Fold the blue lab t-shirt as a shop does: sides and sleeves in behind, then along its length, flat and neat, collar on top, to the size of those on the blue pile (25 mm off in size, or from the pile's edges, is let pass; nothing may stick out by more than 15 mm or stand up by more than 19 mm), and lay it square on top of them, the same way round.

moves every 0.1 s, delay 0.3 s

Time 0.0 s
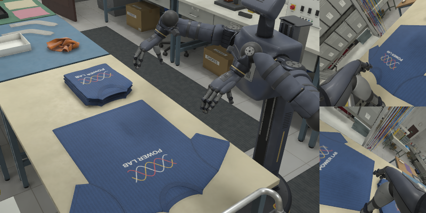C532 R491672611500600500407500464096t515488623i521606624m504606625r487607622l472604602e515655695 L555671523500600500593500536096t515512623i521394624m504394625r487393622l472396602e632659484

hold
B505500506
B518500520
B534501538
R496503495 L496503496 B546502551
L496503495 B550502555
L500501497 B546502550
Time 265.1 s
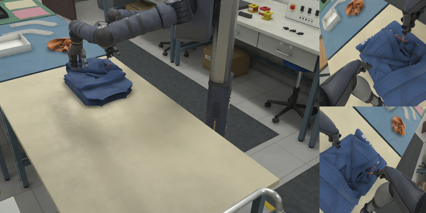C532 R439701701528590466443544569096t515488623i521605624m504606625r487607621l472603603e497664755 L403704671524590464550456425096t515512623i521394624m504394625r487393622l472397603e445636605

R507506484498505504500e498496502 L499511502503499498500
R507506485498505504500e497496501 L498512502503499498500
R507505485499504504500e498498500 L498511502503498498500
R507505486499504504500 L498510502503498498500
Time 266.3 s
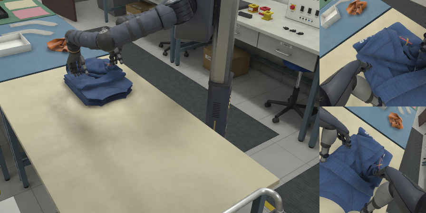C532 R445706687512591459447540574096t515488623i521605624m504606625r487607621l472603603e497663754 L401714673532591473550460424096t515512623i521394624m504394625r487393622l472397603e447642608

R503509494 L501506498
R503510494 L502507498
R504509493 L502506497
R505508492499500499500 L504504495
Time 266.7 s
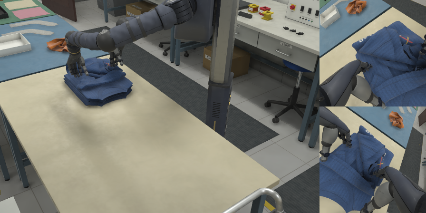C532 R445708686512591459447540575096t515488623i521605624m504606625r487607621l472603603e497664754 L401716673532591473550460424096t515512623i521394624m504394625r487393622l472397603e447643608

R506506491 L505502493
R506503492 L506501491
R505501493 L507501490
R504501494 L507500490
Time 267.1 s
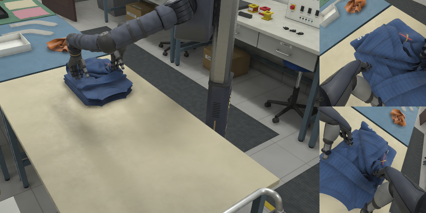C532 R447712683513590459447541574096t515488623i521605624m504606625r487607621l472603603e498666751 L402718671532591473550460424096t515512623i521394624m504394625r487393622l472397603e448644607

R504501495 L507500490
R504501495 L507500490
R504501495 L507500490
R503501495 L507499490
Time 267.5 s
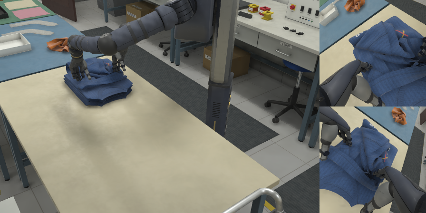C532 R449713680513590459447541574096t515488623i521605624m504606625r487607621l472603603e499667749 L405719667532591473550460424096t515512623i521394624m504394625r487393622l472397603e449644602

R503501495 L507500489
R504501495 L507500490
R504501495 L507500490
R504501494 L507500490
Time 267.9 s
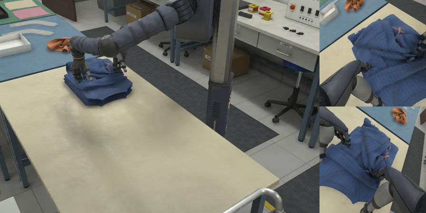C532 R450713678513590459447541574096t515488623i521605624m504606625r487607621l472603603e499668748 L408718662532591473550460424096t515512623i521394624m504394625r487393622l472397603e451644596

R504502494 L507500490
R504503494e499499497 L507500490
R504503494 L507500489
R504503494 L507500489
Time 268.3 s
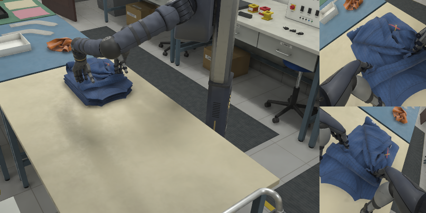C532 R452714675513590459447541574096t515488623i521605624m504606625r487607621l472603603e499669746 L411719658532591473550460424096t515512623i521394624m504394625r487393622l472397603e452644591

R505503494 L507500489
R505503494 L507500490
R505503494 L507500490e503494490
R505503494 L507500490
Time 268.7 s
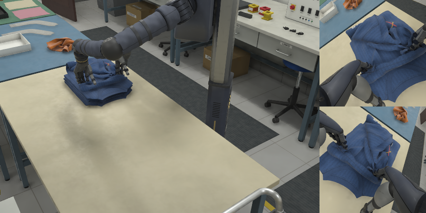C532 R454715672513590459447541574096t515488623i521605624m504606625r487607621l472603603e499669745 L414719653532591473550460423096t515512623i521394624m504394625r487393622l472397603e455643586

R505503493 L506500490
R505502493 L507500489
R505502493 L507500489
R505501493e498498497 L507500490
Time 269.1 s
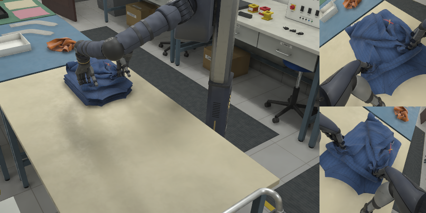C532 R456717670513590459447541574096t515488623i521605624m504606625r487607621l472603603e499670743 L417719649532591473550460424096t515512623i521394624m504394625r487393622l472397603e456641581

R505501493e495495498 L507500490
R505500493e495495498 L507500490
R506501493e496496497 L507500490
R506501493e495495497 L507500490
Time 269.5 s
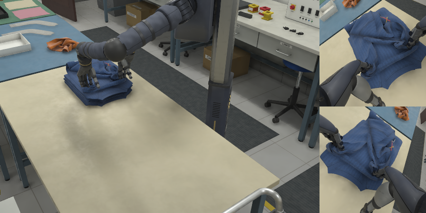C532 R458717667513590459447541574096t515488623i521605624m504606625r487607621l472603603e499671741 L420719644532591473550460423096t515512623i521394624m504394625r487393622l472397603e459640577

R505501493e495495496 L507500489
R505501492e495495495 L507500489
R506501492e496496495 L507500489
R506500492e497498494 L507500490
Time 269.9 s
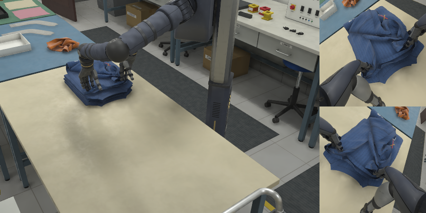C532 R460718664512590459447541574096t515488623i521605624m504606625r487607621l472603603e497668740 L423719640532591473550460424096t515512623i521394624m504394625r487393622l472397603e461639573

R506500492 L507500490
R506500492 L507500490
R506500492 L507500490
R505500493 L506500492
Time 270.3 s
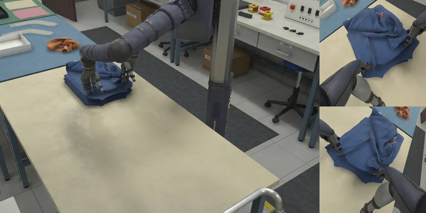C532 R463718660513590459447541574096t515488623i521605624m504606625r487607621l472603603e495667737 L425719635532591473550460424096t515512623i521394624m504394625r487393622l472397603e464637569

R503500495 L504500494
R502500498
hold
hold
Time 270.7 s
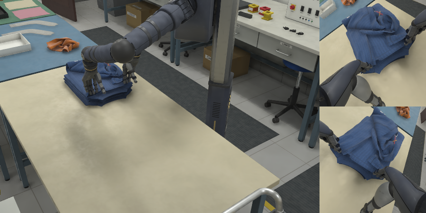C532 R465718657513590459447541574096t515488623i521605624m504606625r487607621l472603603e496668735 L428719631532591473550460424096t515512623i521394624m504394625r487393622l472397603e467636565

hold
R500500500
hold
hold
hold
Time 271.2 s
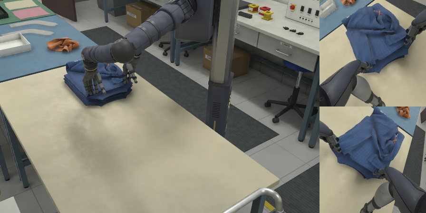C532 R465718656513590459447541574096t515488623i521605624m504606625r487607621l472603603e496668734 L428719631532591473550460424096t515512623i521394624m504394625r487393622l472397603e468636565

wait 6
R500495500 L500494500t500494501i500503501m500503500r500502500l500503501
R501489501 L499488500499499500500t500485501i500511501m500511500r500511500l500509505
R501482501501500501500 L498481501t500484501i500512501m500512500r500511500l500510505
R501478502e489486503 L497477504500500500500t500487500i500513500m500512500r500511500l500511504
R500479505e486481507 L493473511501503500500t500495500i500512500m500512500r500511500l500508502
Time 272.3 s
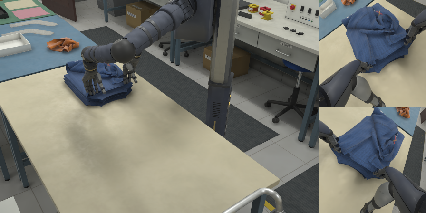C532 R465718656513590459447541574096t515488623i521605624m504606625r487607621l472603603e496668734 L428718631532591473550460424096t515511623i521394624m504394625r487394622l472398603e468636565

R500483508e490485509 L489472519501506501500t500495500i500505500m500506500r500510500l500504501
R499488510e494490510 L486476527501507502500i500505500m500505500r500504500l500501500
R498491511e495490511 L485481531501506502500t500495500i500501500m499500500r500503500
R498493510e495490511 L485485532501505501500t500486499i500507500m500503500l500501500
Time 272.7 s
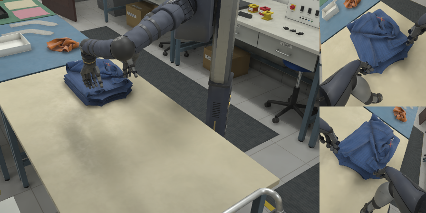C532 R465709657512591460447540575096t515488623i521605624m504606625r487607621l472603603e492663736 L427708633532591473550460423069t515494624i521411625m504409625r487408622l473412609e467633565

R499495510e496490511 L484487533501505501500t500497500i500502500m500501500
R498496510 L484490533501505502500t500503500i500501500m500502500
R498497510 L484490534501505502500i500498500
R497498511 L485491535501506502500
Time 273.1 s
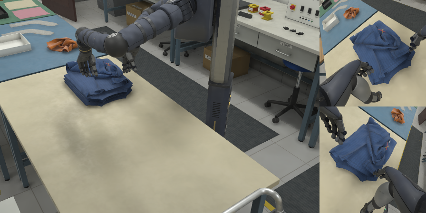C532 R465705662512591459447540575096t515488623i521605624m504606625r487607621l472603603e489658740 L420700645527592472543462418058t515488624i521416625m504413625r487414622l473413609e459633573

R497498511 L486492536501506502500m500501500
R497499510 L487493536502506502500
R497500510 L488493536502507502500
R497500510 L490494536502507503500
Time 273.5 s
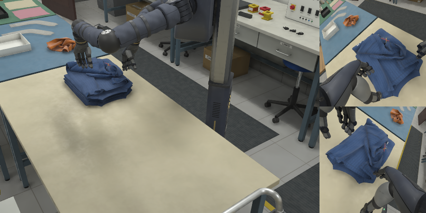C532 R464704666512591459447540575096t515488623i521605624m504606625r487607621l472603603e489656745 L413695660523593471537464414059t515490624i521416625m504415625r487415622l472413609e452634586

R497500510 L492494537502507503500e490497531
R497500510 L494494538501507503500
R497499509 L495494538501507503500
R496500509 L497496538502507503500
